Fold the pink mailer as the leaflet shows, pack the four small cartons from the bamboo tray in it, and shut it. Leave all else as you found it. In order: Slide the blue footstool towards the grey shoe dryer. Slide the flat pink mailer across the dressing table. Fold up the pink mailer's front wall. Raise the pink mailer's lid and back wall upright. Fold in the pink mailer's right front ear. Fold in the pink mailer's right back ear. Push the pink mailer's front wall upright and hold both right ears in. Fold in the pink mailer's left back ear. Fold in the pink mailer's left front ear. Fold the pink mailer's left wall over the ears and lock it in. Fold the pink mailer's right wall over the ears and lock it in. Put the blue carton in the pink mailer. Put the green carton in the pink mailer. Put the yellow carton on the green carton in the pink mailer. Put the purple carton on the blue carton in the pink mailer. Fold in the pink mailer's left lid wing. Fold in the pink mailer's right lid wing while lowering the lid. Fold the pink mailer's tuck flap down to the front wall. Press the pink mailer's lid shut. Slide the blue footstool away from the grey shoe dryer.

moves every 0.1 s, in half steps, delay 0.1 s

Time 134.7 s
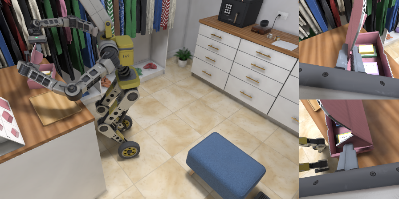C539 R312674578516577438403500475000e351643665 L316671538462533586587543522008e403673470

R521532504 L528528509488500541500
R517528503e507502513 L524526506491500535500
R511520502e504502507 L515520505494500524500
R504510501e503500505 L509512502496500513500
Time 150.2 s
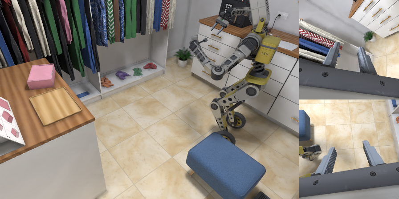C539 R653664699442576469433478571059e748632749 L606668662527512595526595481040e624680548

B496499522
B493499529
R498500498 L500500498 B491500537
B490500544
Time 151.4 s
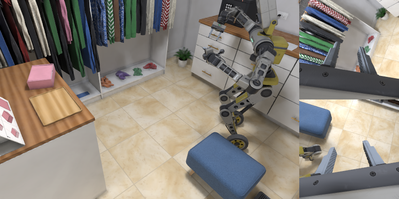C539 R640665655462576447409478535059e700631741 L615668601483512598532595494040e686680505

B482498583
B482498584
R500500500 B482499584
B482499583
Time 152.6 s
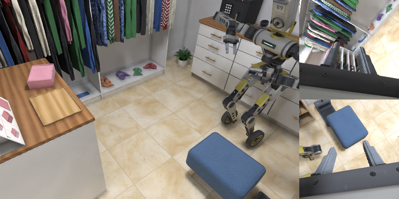C539 R661665589505576435408478467059e652631694 L676668531424512564528595516040e790680503

B490500545
B492500538
R500500502 B494500530
R498500502 L498500500 B495500522
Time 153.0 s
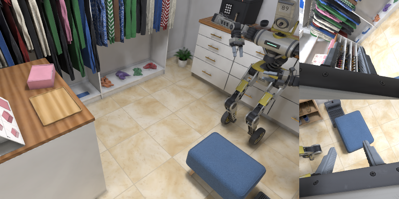C539 R668665580513576436413478457059e649631685 L691668525417512554526595519040e805680508

R498500502500502500500 B497500515
L498500500
R498500500
hold
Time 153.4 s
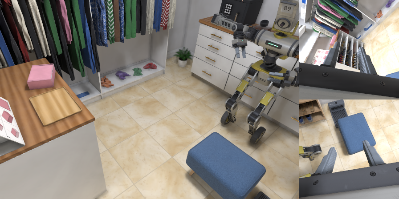C539 R672665577515576437414478453059e647631681 L696668522414512550525595520040e811680511

hold
L500500500
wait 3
R500506500 L500506500
R500514500e500514500 L500514500e500514500
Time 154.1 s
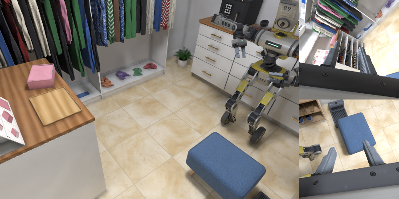C539 R671665577515576437414478453059e647632681 L696668522415512551525595520040e811681511

R500524500e500526500 L500522500e500524500
R500530500e500532500 L500530500e500532498
R500536500e500536500 L500536500e500538500
R500544500e500542500 L500544500e500542500
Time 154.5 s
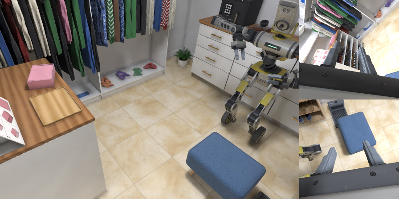C539 R671669577515576437414478453059e647636681 L696673522415512550525595520040e811685511

R500550500e500546500 L500550500e500546502
R500550500e500546500 L500552500e500546502
R500548500e500544500 L500548500e500544502
R500544500e500542500 L500542500e500542500
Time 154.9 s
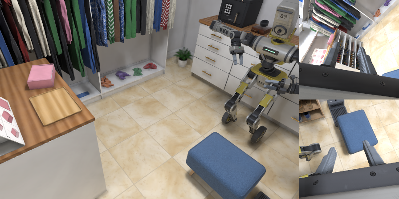C539 R671680577515576437414478453059e647646681 L696683522415512551525595520040e811695511

R500542500e500542500 L500540500e500542500
R500542500e500542500 L500542500e500542500
R500540500e500542500 L500540500e500540500
R500540500e500542500 L500542500e500540500
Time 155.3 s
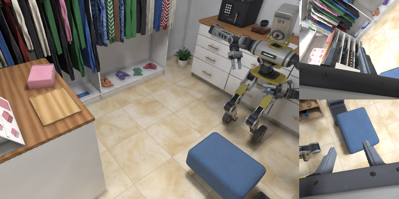C539 R671690577515576437414478453059e647657681 L696694522415512550525595520040e811706511

R500540500e500540500 L500540500e500540500
R500540500e500540500 L500540498e500540500
R500538500e500540500 L500538500e500540500
R500542500e500540500 L500542500e500542500
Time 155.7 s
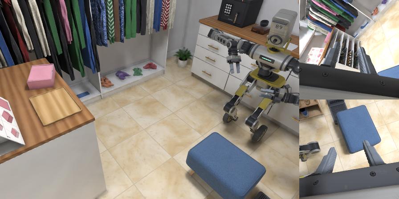C539 R671699577515576437414478453059e647666681 L696703522415512550525595520040e811715511

R500542500e500540500 L500542500e500542500
R500540500e500540500 L500540500e500540500
R500538500e500540500 L500538500e500538500
R500538500e500540500 L500538500e500538500
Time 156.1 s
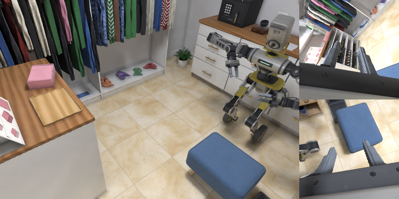C539 R671708577515576437414478453059e647674681 L696711522415512551525595520040e811723511

R500538500e500538500 L500538500e500538500
R500536500e500538500 L500536500e500538500
R500536500e500538500 L500536500e500538500
R500540500e500538500 L500540500e500538500
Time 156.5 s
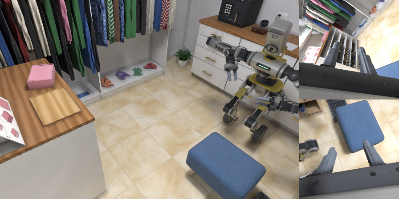C539 R671715577515576437414478453059e647681681 L696718522415512550525595520040e811730511

R500540500e500538500 L500538500e500538500
R500538500e500538500 L500540500e500538500
R500538500e500538500 L500538500e500538500
R500538500e500538500 L500538500e500538500
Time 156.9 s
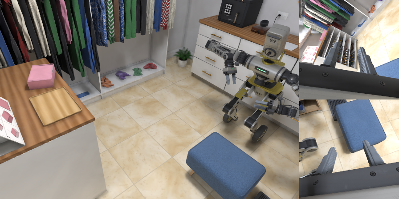C539 R671724577515576437414478453059e647691681 L696728522415512551525595520040e811740511

R500536500e500538500 L500536500e500538500
R500536500e500538500 L500536500e500538500
R500538500e500538500 L500538500e500538500
R500538500e500538500 L500538500e500538500
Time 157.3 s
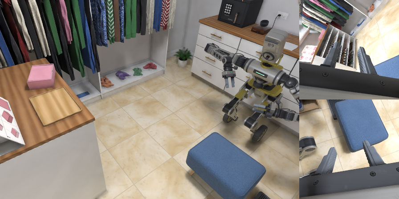C539 R671732577515576437414478453059e647699681 L696736522415512550525595520040e811748511

R500538500e500538500 L500538500e500538500
R500534500e500536500 L500534500e500536498
R500528500e502534500 L500528500e499534496
R500518500e502524500 L500518500e499524496
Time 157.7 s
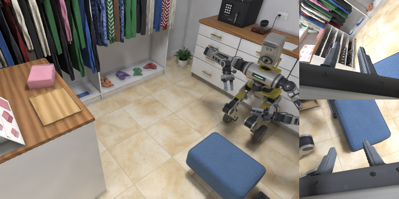C539 R671739577515576437414478453059e647705681 L696743522415512550525595520040e811754511

R500510500e500512500 L500510500e502514500
R500502500
hold
hold
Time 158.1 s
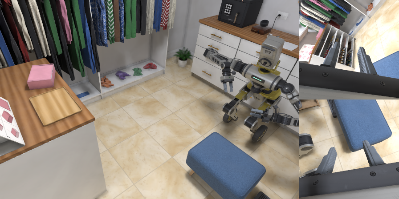C539 R671741577515576437414478453059e647708681 L696745522415512550525595520040e811757511

R500502500
hold
R499510494503492505460 L502512502493502495540
R494528481507478515460 L507536503476506484540
R489550465511462524460 L513562504460510473540
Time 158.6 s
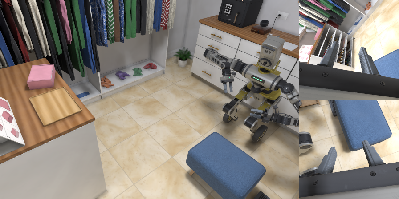C539 R671743576516577438417476449043e647708681 L696747522416517551528595516063e811757511

R485568454515446534472 L519584504446516464532
R484578448516438542500 L523598502437518460500
R481582447517436544500 L524600499432518456500
R479580445517434544500e504508397 L526598499432518456500
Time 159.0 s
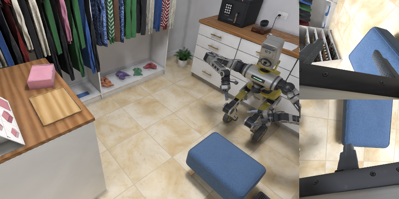C539 R667760564515589457458466416000e644711659 L701768523434563541554578468110e807751507

R479580445519434543500e512508396 L526596497432518456500
R477578445519436543500e519514398 L527596495434518456500
R475578444517436544500e525518401 L527592491432518456500
R474576442517434544500 L525582491437516462500
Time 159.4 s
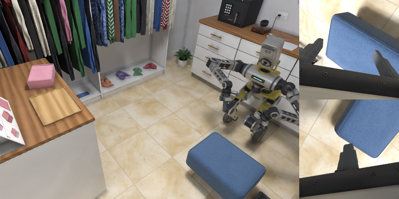C539 R663775554504596473506472404000e646712642 L706786522460591514565539435110e800751505

R474576442517434544500 L521564492449512467500
R477570445516440540500 L513544495465508476500
R481556455513450534500 L505520497482504489500
R486538468509466525500
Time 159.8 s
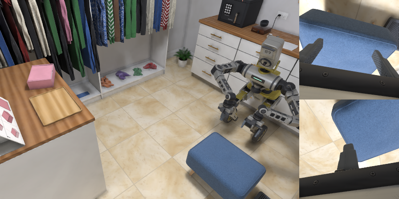C539 R658792541484597484557496418000e655720619 L710799521480597484563500422110e788755505

R491516485502484512500
R497504496 L500500500
hold
hold
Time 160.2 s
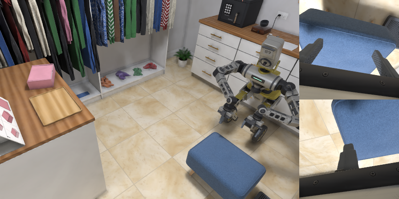C539 R657794539480597484563500422000e657721617 L710799521480597483563500422110e788755505

R500518498498500502500 L497532496497500505500
R500538498495500505500 L495566493494500509500
R502558500493500507500 L494598491490500512500
R502568500492500510500 L494612489487500515500
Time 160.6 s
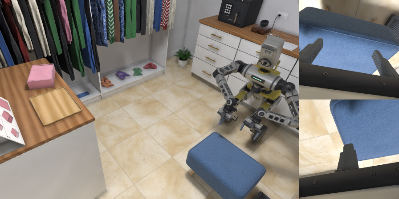C539 R657801539477595481563500422000e657724616 L709811519475594479563500422110e791759507

R504574497492500512500 L494620491489500515500
R504572497492500510500 L494618491491500514500
R502568498492500510500 L495612493492500510500
R502562498493500507500 L495608497495500507500
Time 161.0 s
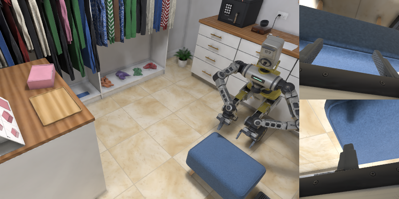C539 R657815538470592476563500422000e658730614 L708833518467590473563500423110e793766511

R502550498495498505500 L496606499
R500538500 L498606498
R500528500 L498604498
R500524500 L498600498
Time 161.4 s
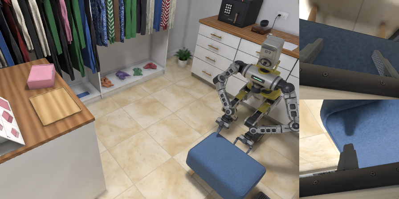C539 R658825538468591473563500423000e660737613 L707856517465589472563500423110e791775517

R500522500 L491590494e460526526
R500522500 L485574489e453518520
R500518500 L478540482498500500500
R498516498 L480514484
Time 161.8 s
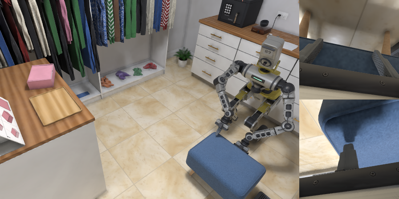C539 R658830538468591473563500423000e662741612 L704874515465589471563500423110e781782524

R485506487 L476498480
R473502477 L473498477
R466500472 L461492467
R464500471 L451488459
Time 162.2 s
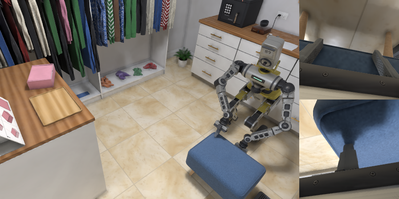C539 R653831534468591473563500423000e664744610 L702876512467590473563499422110e776782524

R464498471 L447486458
R468498472 L453490460
R480498482 L456490462
L456488464
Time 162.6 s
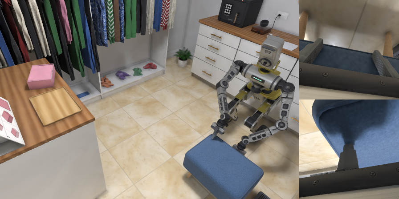C539 R646831529468591473563500423000e669747607 L695876507467590472563499422110e769781525

L466488472
hold
hold
L484492489
hold
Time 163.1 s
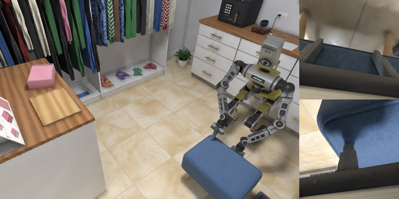C539 R646831529468591473563500423000e669747607 L692875505467590472563499422110e766780526

hold
B501500500
B502500500
B504500500
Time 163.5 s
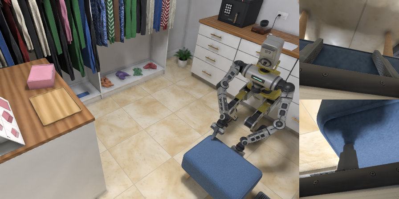C539 R646831529468591473563500423000e668747607 L692875505467590472563499422110e766780526

B506500500
B507500500
B508500500
B509500500
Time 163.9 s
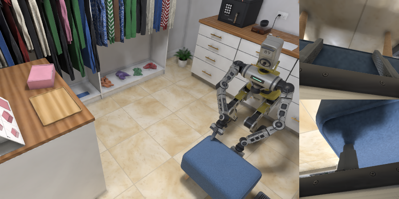C539 R644831527468591473563500423000e667747606 L690875503467590472564499423110e765780524

B510500500
B510500499
B510500499
B510500500
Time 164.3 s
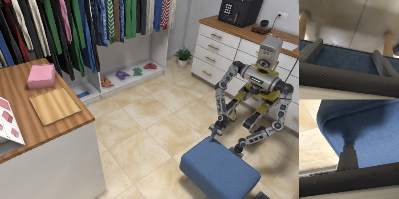C539 R641831524468591473563500423000e664747603 L687875501467590472563499422110e761780522

B510500500
B509500500
B508500500
B507500500
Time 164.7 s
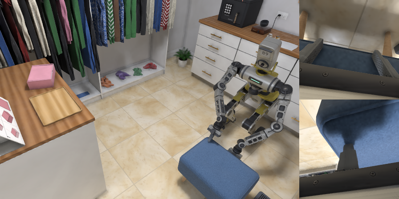C539 R637831522468591473563500423000e660747601 L684875498467590472564499423110e758781519

B506500500
B505500500
hold
hold
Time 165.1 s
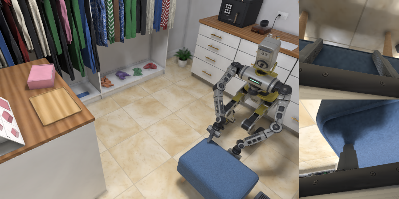C539 R636831520468591473563500423000e658747599 L682876497467590472563499423110e756780518

B501500500
B503500500
B504500500
B506500500
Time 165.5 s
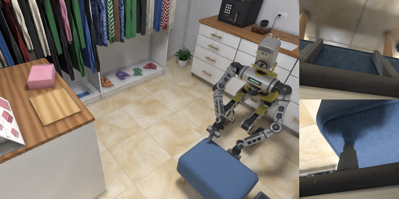C539 R635831520468591473563500423000e658747598 L681876496467590472563499423110e755781517

B507500500
B508500500
B509500500
B510500500
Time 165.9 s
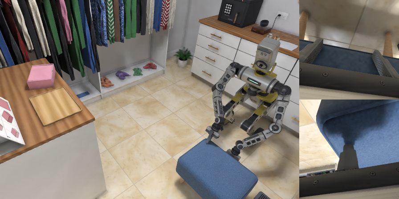C539 R632831518468591473563500423000e655747596 L678875494467590472563499422110e752781515

B511500500
B510500500
B510500500
B510500500
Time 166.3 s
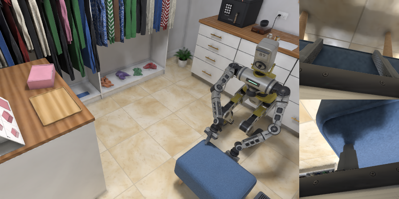C539 R629831515468591473563500423000e651747593 L675876491467590472564499423110e749781512

B509500499
B508500499
B507500500
B506500501
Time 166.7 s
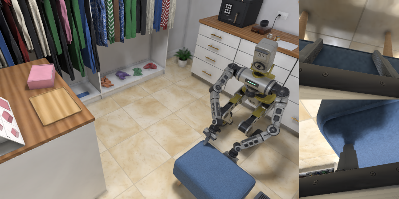C539 R626831513468591473563500423000e649747592 L672876489467590473563499423110e747780510

B504500500
hold
hold
B501500500
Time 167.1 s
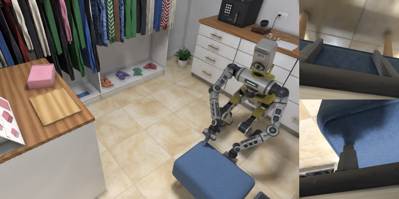C539 R625831512468591473563500423000e648747590 L671875488467590473563499422110e745780509

B503500500
B505500500
B506500500
B507500500
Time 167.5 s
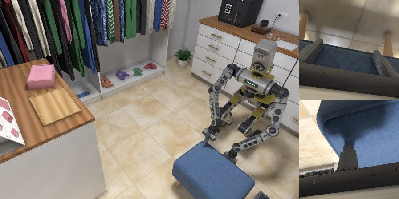C539 R624831511468591473563500423000e646747589 L670875487467590473563499422110e744780508

B509500500
B510500500
B510500500
B510500500
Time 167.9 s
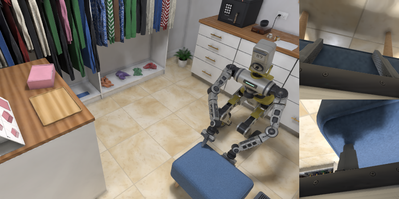C539 R621831508468591473563500423000e643747587 L667875484467590472563499422110e741780505

B510500500
B510500500
B509500500
B509500500
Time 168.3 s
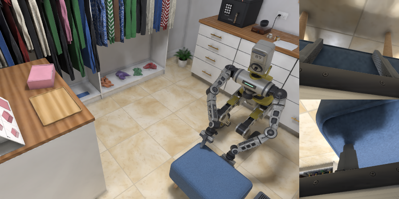C539 R618831506468591473563500423000e641747585 L664876482467591473563499423110e739780503

B508500500
B507500500
B505500500
B503500500
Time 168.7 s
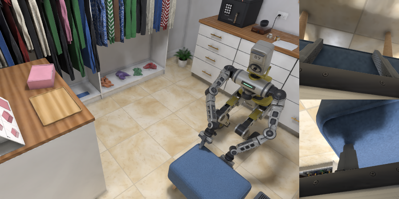C539 R615831504468591473563500423000e638747582 L662876480467590473563499423110e736781501

hold
B501500500
B503500500
B505500500
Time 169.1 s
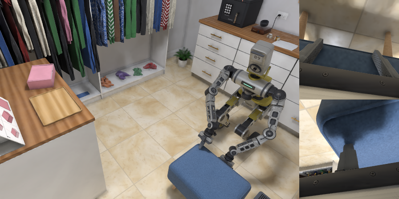C539 R615831503468591473563500423000e637747582 L661876480467590473563499422110e735780500

B506500499
B508500499
B509500500
B510500500
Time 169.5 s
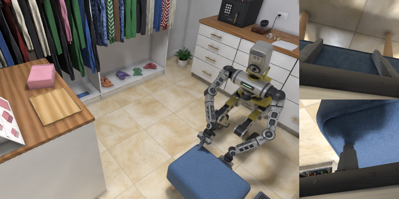C539 R612831502468591473563500422000e635747580 L659876478467590473563499423110e733781499

B510500500
B509500500
B507500500
B506500500
